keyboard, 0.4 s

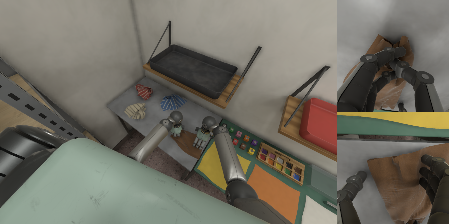R 227 824 338, -1 100 -2, -51 -3 -86, 94, tips 0 -56 145, 23 55 147, 0 55 147, -23 56 146. L 58 810 391, 6 100 8, 25 -9 96, 0, tips 0 3 142, 23 12 141, 0 -13 149, -23 9 141. Base. Head 23 54. Camera 842, 0 81 58, 100 0 0

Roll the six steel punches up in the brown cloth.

R> ring 0 -1 0
